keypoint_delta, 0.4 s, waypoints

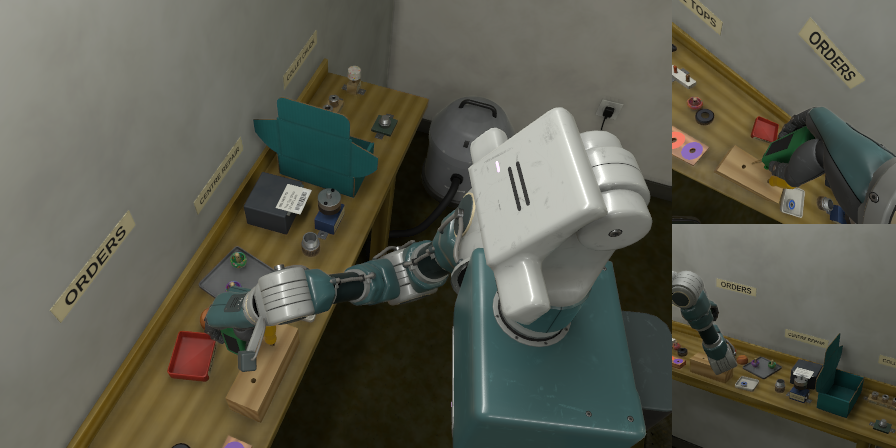R -175 930 435, 1 100 1, -94 0 34, 35, tips 17 22 124, 21 73 125, 4 72 125, -12 71 122, -28 69 109. Base. Camera 1185, 0 81 59, 100 0 0

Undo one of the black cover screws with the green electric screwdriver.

R471480590485500505511500495t502543481i499473491m500485495r500493498l500500500 B500500500
